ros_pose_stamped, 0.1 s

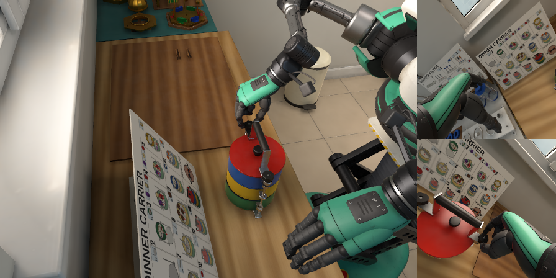R 507 -59 186, 0 2 -100, 100 -1 0, 10, tips 12 29 124, 18 64 125, 6 44 71, -10 40 63, -22 41 57. L 505 334 315, 0 0 -100, -100 0 0, 96, tips 15 12 123, 21 -106 124, 4 -106 125, -13 -107 122, -28 -104 102. Base. Camera 738 527 802, -14 -66 -74, -98 18 2
right_pose: {position: {x: 0.5068, y: -0.0586, z: 0.1861}, orientation: {x: -0.711, y: -0.703, z: -0.005, w: 0.007}}
right_gripper: {position: 0.0098}
right_thumb: {thumb_x: 0.0117, thumb_y: 0.0294, thumb_z: 0.1244}
right_index: {index_x: 0.0178, index_y: 0.0644, index_z: 0.1255}
right_middle: {middle_x: 0.0063, middle_y: 0.0440, middle_z: 0.0711}
right_ring: {ring_x: -0.0101, ring_y: 0.0402, ring_z: 0.0634}
right_little: {little_x: -0.0218, little_y: 0.0406, little_z: 0.0568}
left_pose: {position: {x: 0.5049, y: 0.3338, z: 0.3153}, orientation: {x: 0.707, y: -0.707, z: 0.000, w: 0.000}}
left_gripper: {position: 0.0960}
left_thumb: {thumb_x: 0.0151, thumb_y: 0.0120, thumb_z: 0.1231}
left_index: {index_x: 0.0211, index_y: -0.1057, index_z: 0.1242}
left_middle: {middle_x: 0.0040, middle_y: -0.1062, middle_z: 0.1253}
left_ring: {ring_x: -0.0125, ring_y: -0.1069, ring_z: 0.1215}
left_little: {little_x: -0.0281, little_y: -0.1044, little_z: 0.1022}
base: {forward: 0.0000, left: 0.0000, turn_left: 0.000}

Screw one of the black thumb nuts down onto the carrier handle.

right_pose: {position: {x: 0.5065, y: -0.0585, z: 0.1864}, orientation: {x: -0.711, y: -0.703, z: -0.004, w: 0.007}}
right_gripper: {position: 0.0000}
right_thumb: {thumb_x: 0.0174, thumb_y: 0.0330, thumb_z: 0.1234}
right_index: {index_x: 0.0155, index_y: 0.0609, index_z: 0.1244}
right_middle: {middle_x: 0.0063, middle_y: 0.0439, middle_z: 0.0702}
right_ring: {ring_x: -0.0101, ring_y: 0.0403, ring_z: 0.0631}
right_little: {little_x: -0.0213, little_y: 0.0406, little_z: 0.0559}
left_pose: {position: {x: 0.5046, y: 0.3337, z: 0.3155}, orientation: {x: 0.707, y: -0.707, z: 0.000, w: 0.000}}
